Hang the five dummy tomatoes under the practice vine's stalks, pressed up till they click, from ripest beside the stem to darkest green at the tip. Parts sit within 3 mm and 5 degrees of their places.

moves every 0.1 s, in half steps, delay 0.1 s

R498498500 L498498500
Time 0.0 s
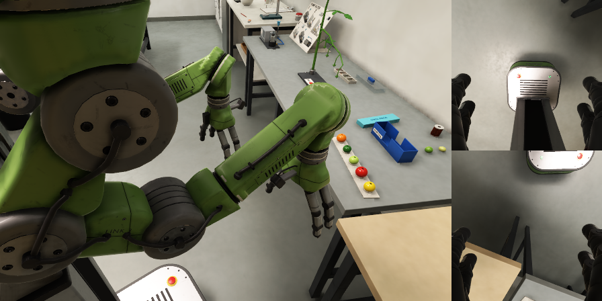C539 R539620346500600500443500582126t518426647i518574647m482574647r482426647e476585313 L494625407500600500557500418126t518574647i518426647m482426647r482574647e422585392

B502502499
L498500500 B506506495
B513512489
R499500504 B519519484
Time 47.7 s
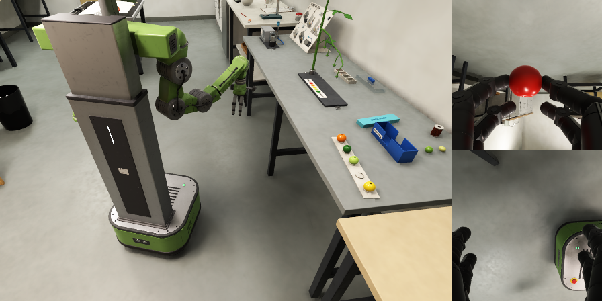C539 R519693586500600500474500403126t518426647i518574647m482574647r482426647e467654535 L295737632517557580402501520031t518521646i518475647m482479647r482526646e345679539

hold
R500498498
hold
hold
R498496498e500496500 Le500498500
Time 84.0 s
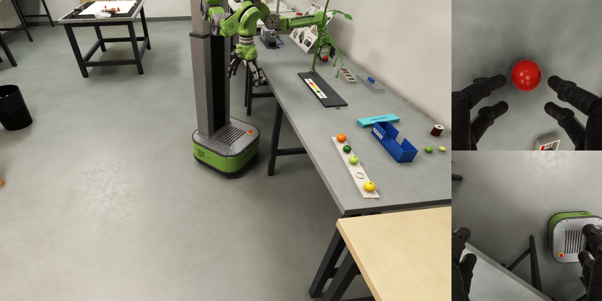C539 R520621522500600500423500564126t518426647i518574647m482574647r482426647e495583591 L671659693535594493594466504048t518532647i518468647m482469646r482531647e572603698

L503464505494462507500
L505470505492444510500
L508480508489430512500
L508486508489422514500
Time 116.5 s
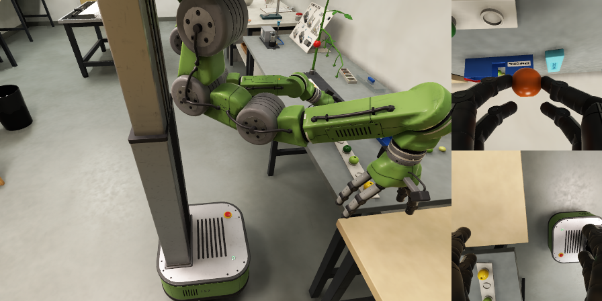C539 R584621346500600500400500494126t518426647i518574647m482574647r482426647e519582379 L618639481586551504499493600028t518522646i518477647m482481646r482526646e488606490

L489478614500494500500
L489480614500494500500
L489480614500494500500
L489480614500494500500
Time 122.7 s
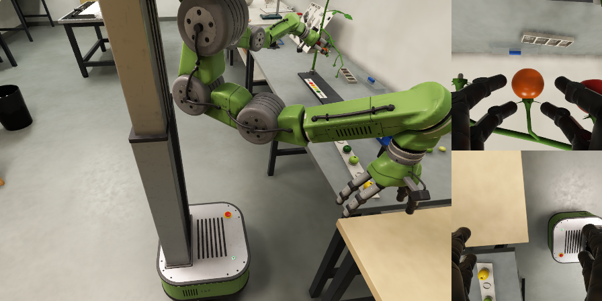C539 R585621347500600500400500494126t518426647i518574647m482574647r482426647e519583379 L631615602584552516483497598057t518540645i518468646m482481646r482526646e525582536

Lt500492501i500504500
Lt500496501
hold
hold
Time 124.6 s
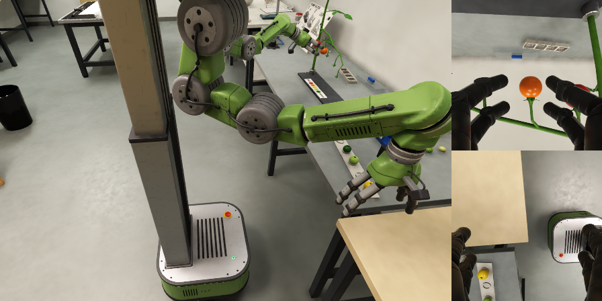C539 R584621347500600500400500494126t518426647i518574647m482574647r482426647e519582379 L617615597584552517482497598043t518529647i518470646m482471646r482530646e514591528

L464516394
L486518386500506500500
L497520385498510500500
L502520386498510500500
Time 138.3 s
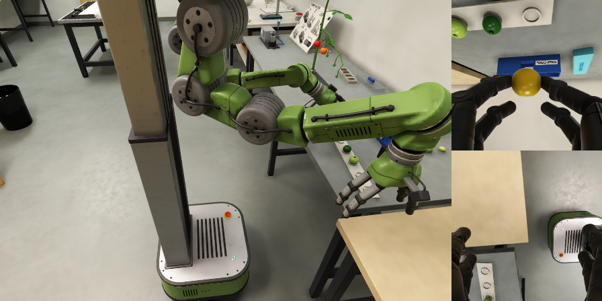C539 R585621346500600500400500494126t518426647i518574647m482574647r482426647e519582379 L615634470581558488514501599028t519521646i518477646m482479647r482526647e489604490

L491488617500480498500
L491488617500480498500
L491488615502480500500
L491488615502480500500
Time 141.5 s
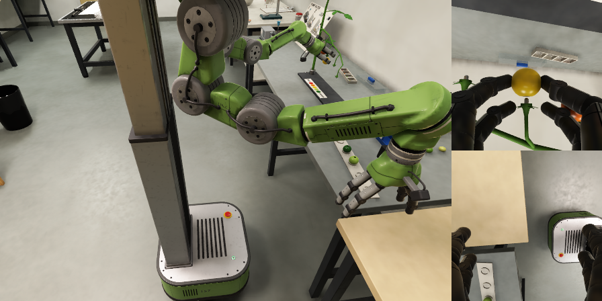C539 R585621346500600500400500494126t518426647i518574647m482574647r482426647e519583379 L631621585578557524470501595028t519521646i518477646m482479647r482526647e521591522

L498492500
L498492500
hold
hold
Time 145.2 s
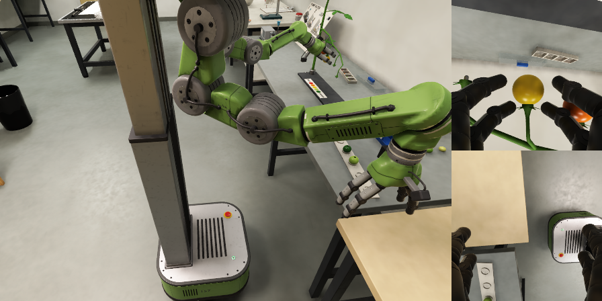C539 R585621347500600500400500494126t518426647i518574647m482574647r482426647e519583379 L631622585578557524470501595053t519537646i518468646m482479647r482526647e521591522

hold
hold
hold
hold
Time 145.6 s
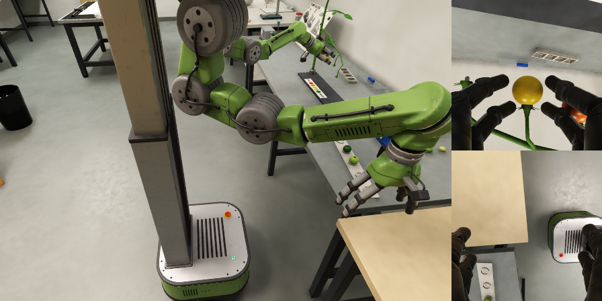C539 R584621346500600500400500494126t518426647i518574647m482574647r482426647e519583379 L630622585578557524470501595041t519528647i518471646m482479647r482526647e521591522

hold
L487498495m500492500r500502500
L471498492
L448498485r500502500
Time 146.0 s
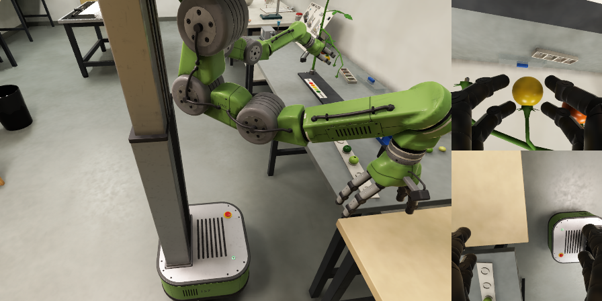C539 R585621346500600500400500494126t518426647i518574647m482574647r482426647e519583379 L630622584578557524470501595041t519528647i518472646m482478647r482527647e520591521

L430498474
L418504451
L422508428
L442514408500502500500
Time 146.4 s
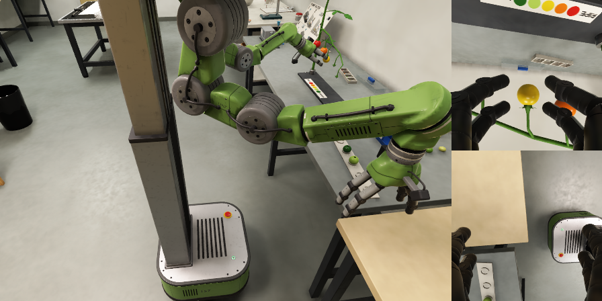C539 R584621347500600500400500494126t518426647i518574647m482574647r482426647e519582379 L617622579578557525470501595041t519528647i518472646m482471647r482528647e509597514

L466518394502506498500
L487520389502508498500
L500520385500510498500
L505520384500512498500
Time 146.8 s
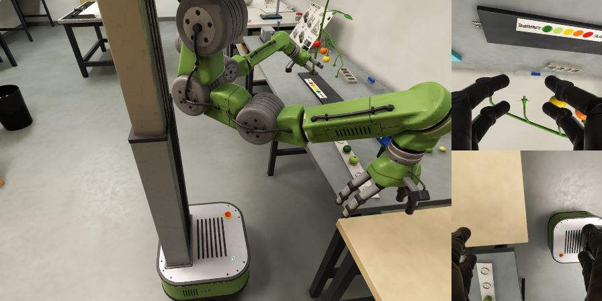C539 R584621346500600500400500494126t518426647i518574647m482574647r482426647e519582379 L609626558579557523472499596041t519528647i518472646m482471647r482528647e496602500

L504522386502514498500
L502520386502514498500
L502520388503514497500
L500520387503516497500
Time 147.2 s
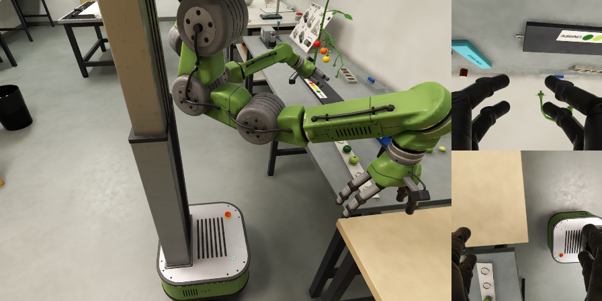C539 R585621346500600500400500494126t518426647i518574647m482574647r482426647e519583379 L610630534581556517481498598041t519528647i518472646m482471647r482528647e488604493

L498520387503516497500
L496520387502516498500
L496520389502516498500
L496520389502516498500
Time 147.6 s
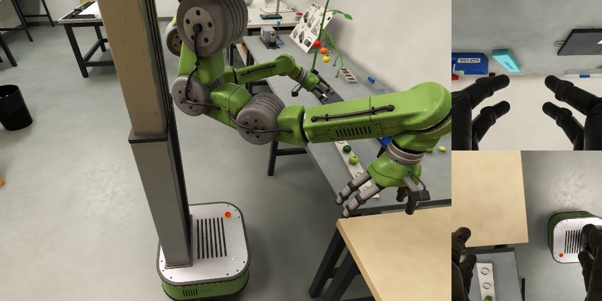C539 R585621346500600500400500494126t518426647i518574647m482574647r482426647e519583379 L610634510584554510491495599041t519528647i518472646m482471647r482528647e482605491

L494520388503516497500
L494520388503516497500
L494520386502516498500
L496518387502514498500
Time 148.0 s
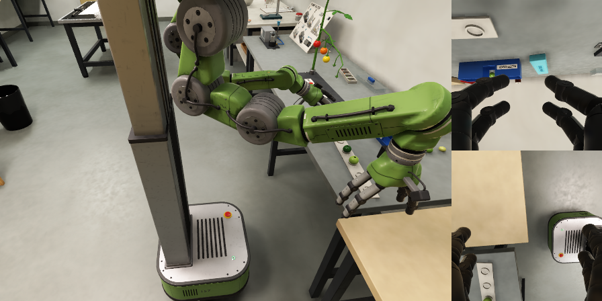C539 R585621346500600500400500494126t518426647i518574647m482574647r482426647e519583379 L609639486585553503501493600041t519528647i518472646m482471647r482528647e479606492

L494520388502514498500
L494520386502512498500
L494520388502512498500
L495518392500510498500
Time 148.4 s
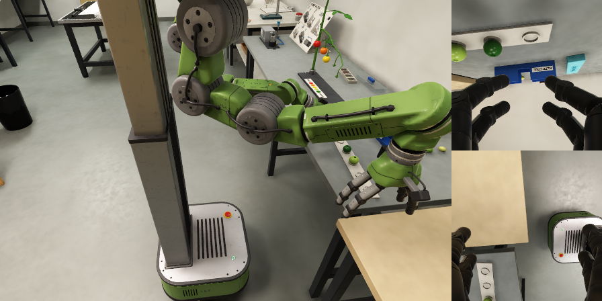C539 R585621346500600500400500494126t518426647i518574647m482574647r482426647e519583379 L609643462586552497510490599041t519528647i518472646m482471647r482528647e483607491

L493518400500508500500
L494514415
L497510432
L497508456500502500500
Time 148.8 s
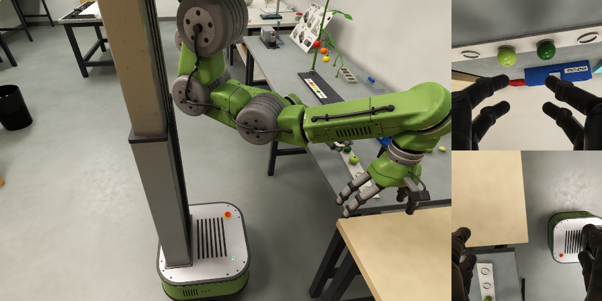C539 R585621346500600500400500494126t518426647i518574647m482574647r482426647e519583379 L608647441586551493515489598040t519528647i518472646m482471647r482528647e490608487

L497504475
L496500489
hold
hold
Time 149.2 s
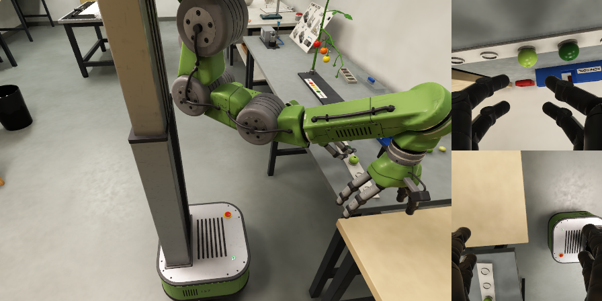C539 R585621346500600500400500494126t518426647i518574647m482574647r482426647e519583379 L608648434586551492515489598040t519528647i518472646m482471647r482528647e492608484

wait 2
L498500502
L497500503
L499500504
hold
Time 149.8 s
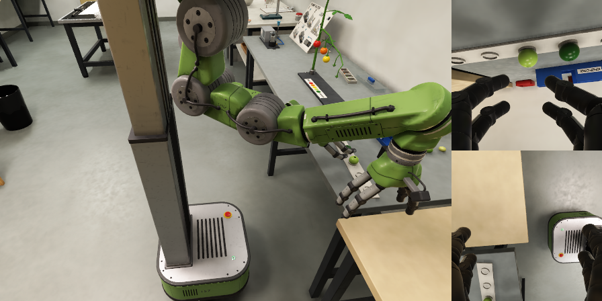C539 R585621346500600500400500494126t518426647i518574647m482574647r482426647e519583379 L608648434586551492516489598040t519528647i518472646m482471647r482528647e492608484

hold
hold
L504506501
L514514501
L529528500
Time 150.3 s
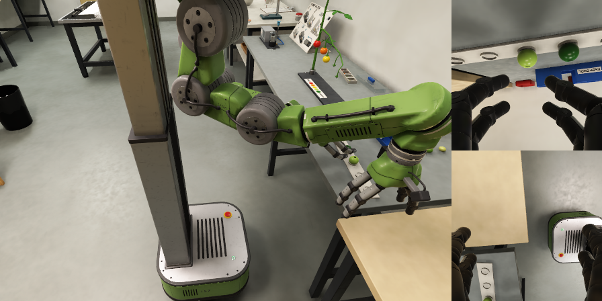C539 R585621346500600500400500494126t518426647i518574647m482574647r482426647e519583379 L608649434586551492516489598040t519528647i518472646m482471647r482528647e493608484

L541536499
L543540499
L539536500498502500500
L527526500
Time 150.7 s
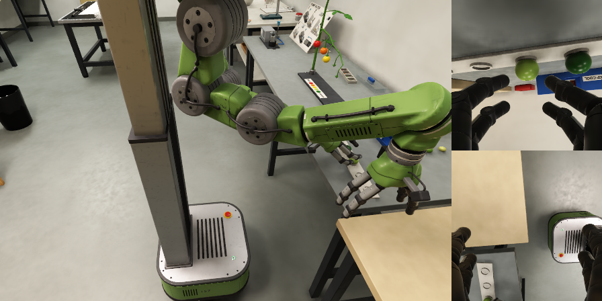C539 R585621346500600500400500494126t518426647i518574647m482574647r482426647e519583379 L616656434586551492515489598040t519528647i518472646m482471647r482528647e499608480

L514516501
L506504501
hold
hold
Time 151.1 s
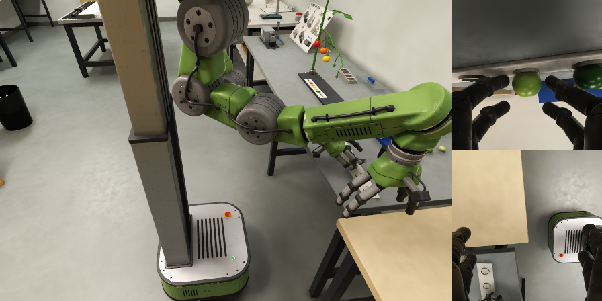C539 R585621346500600500400500494126t518426647i518574647m482574647r482426647e519583379 L621660433586551491516490598040t519528647i518472646m482471647r482528647e503608478

hold
L493498503
L489498504
hold
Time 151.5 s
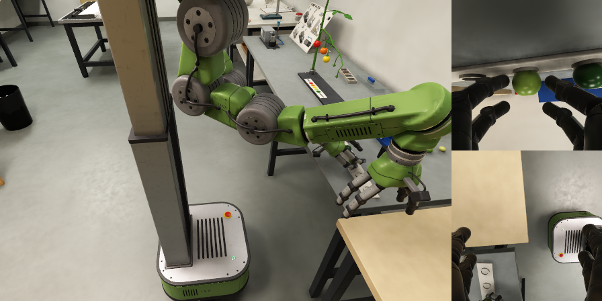C539 R585621346500600500400500494126t518426647i518574647m482574647r482426647e519583379 L620660434586551491516490598040t519528647i518472646m482471647r482528647e503608479

hold
L498498502
hold
Lt500497500i500502500m500503500r500497500
Lt500492500i500508500m500509500r500491500
Lt500488500i500512500m500512500r500488500
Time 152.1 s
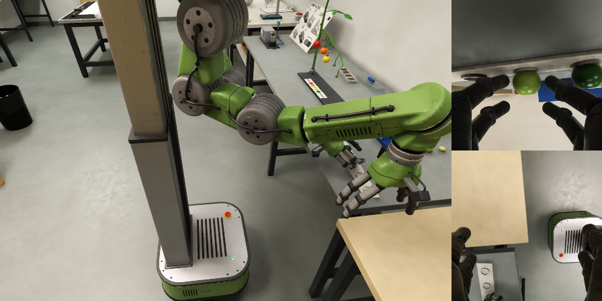C539 R585621346500600500400500494126t518426647i518574647m482574647r482426647e519583379 L620660434586551491516490598040t519528647i518472646m482471647r482528647e502609479

Lt500489500i500512500m500512500r500488500
Lt500495498i500507498m500507498r500494498
Lt500485492i500524489m500519490r500481490
Lt500474486i500538479m500530481r500470481
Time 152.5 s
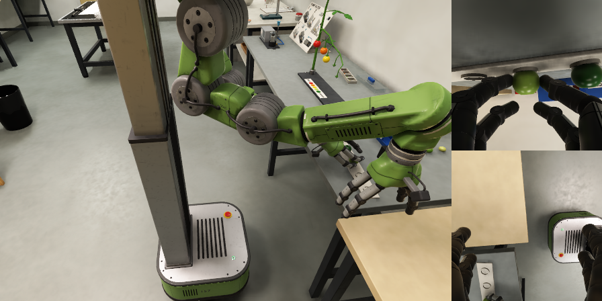C539 R584621346500600500400500494126t518426647i518574647m482574647r482426647e519583379 L619660434586551491516490598028t519521648i518477648m482484647r482516646e502609479

Lt500472486i500539478m500529482r500471482
Lt500469485i500542477m500524486r500476486
hold
Li500542476
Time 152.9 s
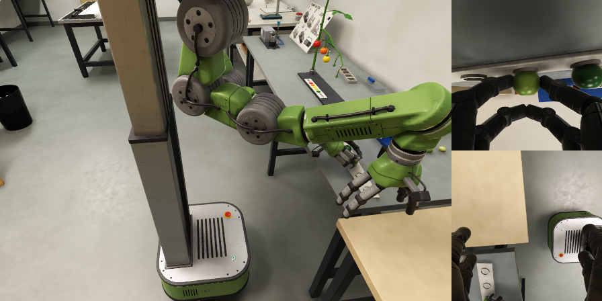C539 R585621346500600500400500494126t518426647i518574647m482574647r482426647e519583379 L620660434586551491516490598026t519520646i518478646m482495640r482505640e502609479

Lm500500502r500500502
Lm500486505r500515505
Lm500486505r500515505
Lr500514503
Lm500494502r500512502
hold
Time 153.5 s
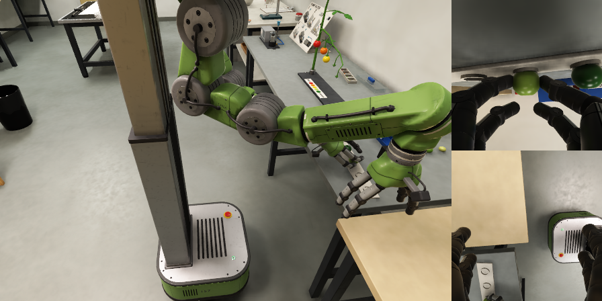C539 R585621346500600500400500494126t518426647i518574647m482574647r482426647e519583379 L620660434586551491516490598026t519520646i518478646m482483646r482518646e502609479

hold
hold
hold
hold
L498488502
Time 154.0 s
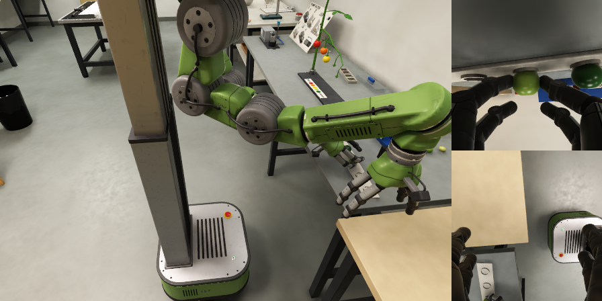C539 R585621346500600500400500494126t518426647i518574647m482574647r482426647e519583379 L620660434586551491516490598026t519520646i518478646m482481647r482526647e502609479

L498472502
L498450508
L498430520500498500500
L496424546
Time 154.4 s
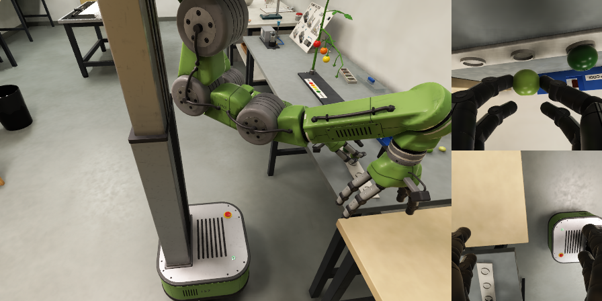C539 R585621346500600500400500494126t518426647i518574647m482574647r482426647e519582379 L619653435586551491516490598026t519520646i518478646m482481647r482526647e501608480

L494428572500496500500
L494446595500496500500
L493466607500496500500
L493482615500494500500
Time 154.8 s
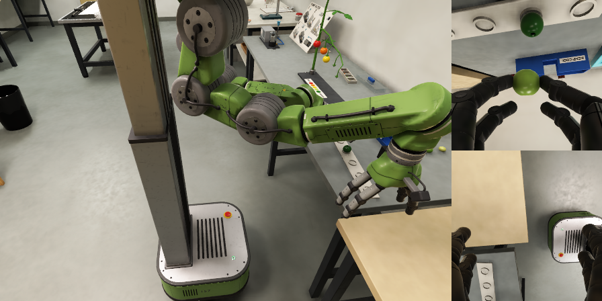C539 R584621346500600500400500494126t518426647i518574647m482574647r482426647e519582379 L618640450585552493514490598026t519520646i518478646m482481647r482526647e495606485

L493486615500494498500
L494488613500492498500
L491490615500492500500
L492488613500492500500
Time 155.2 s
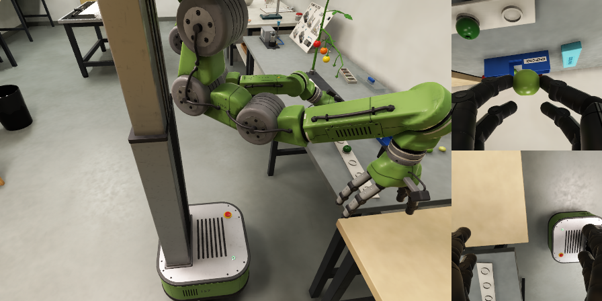C539 R585621346500600500400500494126t518426647i518574647m482574647r482426647e519582379 L617637474586551496510490599026t519520646i518478646m482481647r482526647e488605490

L491488615500492500500
L491488615500492500500
L491488615502492500500
L494488613502492498500
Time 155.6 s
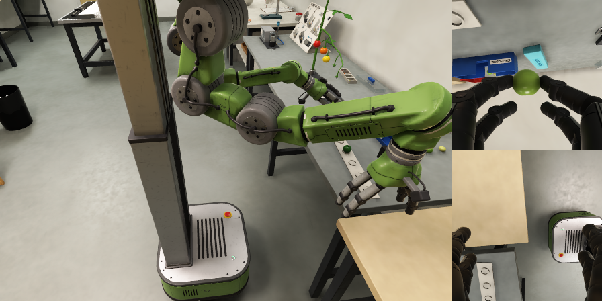C539 R584621346500600500400500494126t518426647i518574647m482574647r482426647e519583379 L616635498586552500506490599026t519520646i518478646m482481647r482526647e485605491

L494488613500492500500
L492490613500494500500
L492488613502494500500
L491488615502492500500
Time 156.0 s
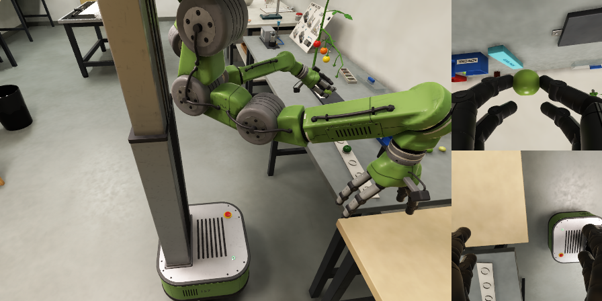C539 R585621346500600500400500494126t518426647i518574647m482574647r482426647e519583379 L614633521586551504502490599026t519520646i518478646m482481647r482526647e487605493

L492488613
L492490613500494500500
L496490612500494500500
L515488608
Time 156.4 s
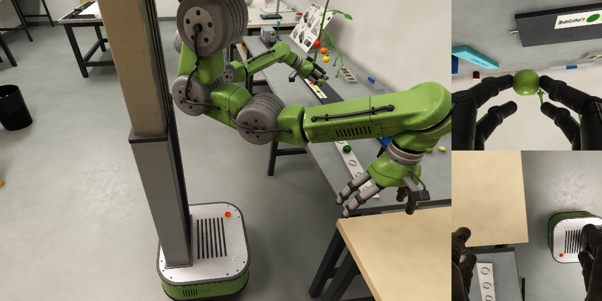C539 R585621346500600500400500494126t518426647i518574647m482574647r482426647e519583379 L613631545585551507498490599026t519520646i518478646m482481647r482526647e494604498

L535486600
L559490578
L574492555
L575492531
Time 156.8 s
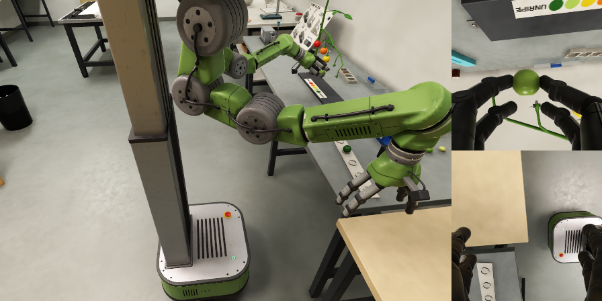C539 R585621346500600500400500494126t518426647i518574647m482574647r482426647e519583379 L623629564586551508497490599026t519520646i518478646m482481647r482526647e506601510

L563492514
L542494503
L525496497
L511498496500498500500
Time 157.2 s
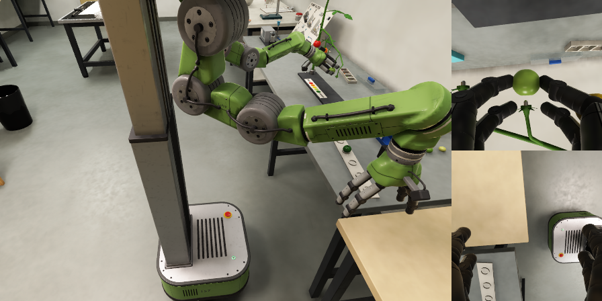C539 R585621346500600500400500494126t518426647i518574647m482574647r482426647e519583379 L634628568585551508497490599026t519520646i518478646m482481647r482526647e518596517

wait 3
L498498500
hold
L497498497
hold
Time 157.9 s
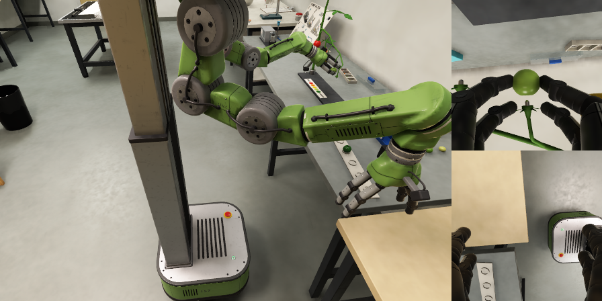C539 R585621346500600500400500494126t518426647i518574647m482574647r482426647e519583379 L636628568585551509496490599026t519520646i518478646m482481647r482526647e519595517

hold
hold
L498494500
L498492500
L498490500
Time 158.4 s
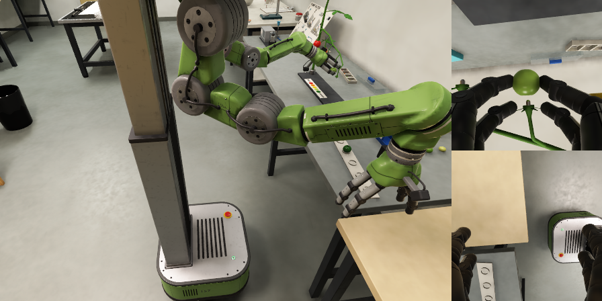C539 R585621346500600500400500494126t518426647i518574647m482574647r482426647e519583379 L635628567585551509496490599026t519520646i518478646m482481647r482526647e519595517

L498490500
L498490500
L498492500
hold
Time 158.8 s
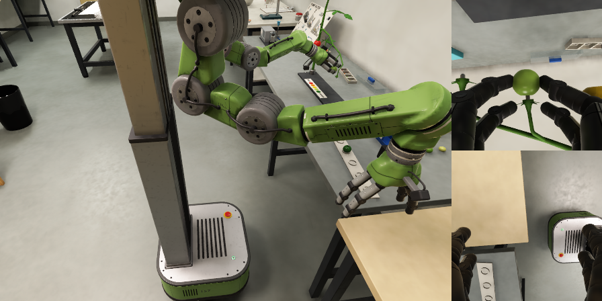C539 R585621346500600500400500494126t518426647i518574647m482574647r482426647e519583379 L635626567585552509496490599026t519520646i518478646m482481647r482526647e519595517

hold
hold
L498492500
L498486500
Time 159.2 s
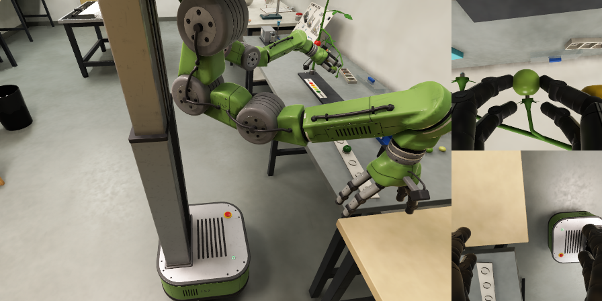C539 R585621346500600500400500494126t518426647i518574647m482574647r482426647e519583379 L635626567585552509496490599026t519520646i518478646m482481647r482526647e519595517

L498484500
L500482500
L500478500
L498476500
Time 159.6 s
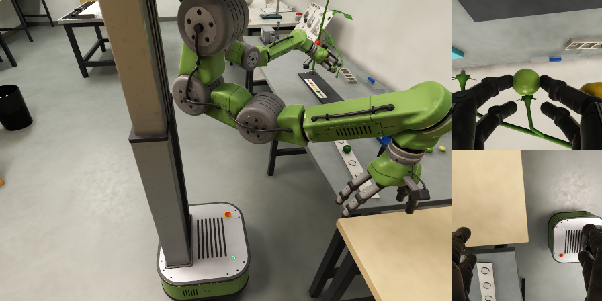C539 R585621347500600500400500494126t518426647i518574647m482574647r482426647e519583379 L635625567585552508496490599026t519520646i518478646m482481647r482526647e519595517

L498474500
hold
L500474500
hold
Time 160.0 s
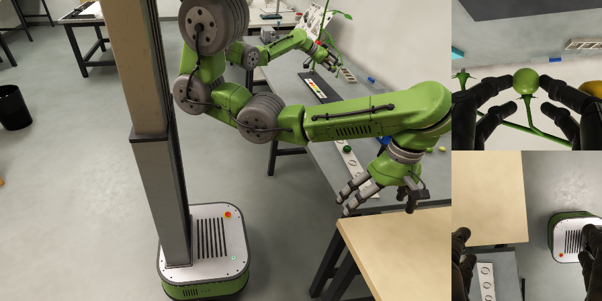C539 R585621347500600500400500494126t518426647i518574647m482574647r482426647e519582379 L635625567585552508496491599026t520520646i518478646m482481647r482526647e519595517

hold
hold
L498502498
L498510498
hold
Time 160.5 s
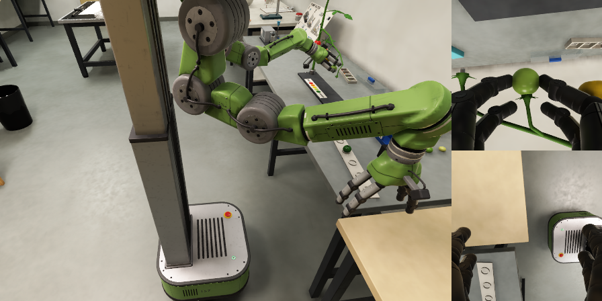C539 R585621347500600500400500494126t518426647i518574647m482574647r482426647e519582380 L635625567585552508496491599026t520519646i518478646m482481647r482526647e518595517

L500508500
hold
hold
Lt500489495i500523491
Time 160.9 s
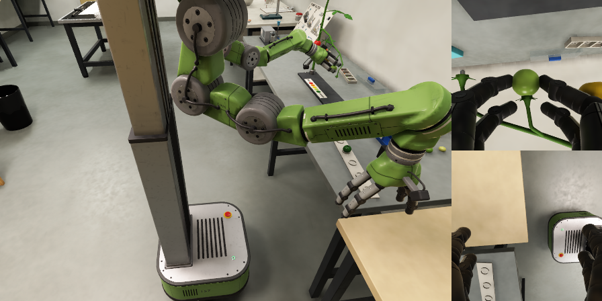C539 R584621346500600500400500494126t518426647i518574647m482574647r482426647e519582379 L635625567586551509496490599026t519519646i518478646m482481647r482526647e519595517

Lt500511500i500493500
Lt500514499i500490500
Lt500516499i500489500
L498506500t500504500
Lt500495501i500501500
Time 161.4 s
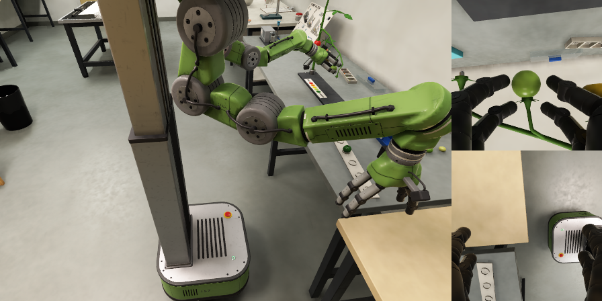C539 R585621346500600500400500494126t518426647i518574647m482574647r482426647e519583379 L636626567585551509496490599046t519532645i518470646m482481647r482526647e519595517

Lt499487502i500505500
Li500506500
hold
hold
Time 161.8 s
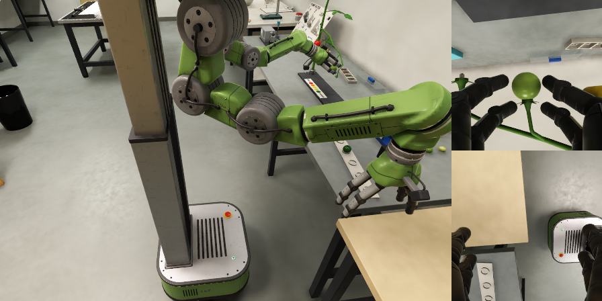C539 R584621346500600500400500494126t518426647i518574647m482574647r482426647e519583379 L635626567585551509496490599035t519523647i518472646m482481647r482526647e519595517

hold
L486498497t500504500i500501501m500494500
L472498496t500507499i500499500m500492500r500502500
L451498491t500508499i500499500
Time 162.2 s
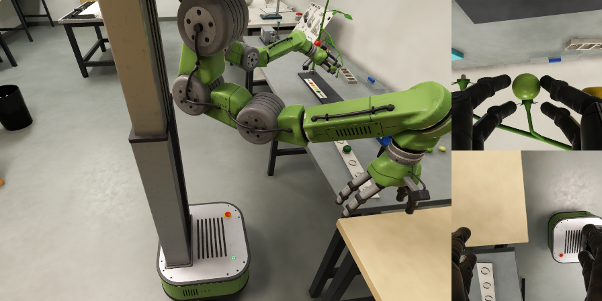C539 R585621346500600500400500494126t518426647i518574647m482574647r482426647e519583379 L634627567585552509496490599034t518524647i518474647m482478647r482526647e518595517

L432500485t500503500
L419504466
L415508447
L431512423500502500500t500499500
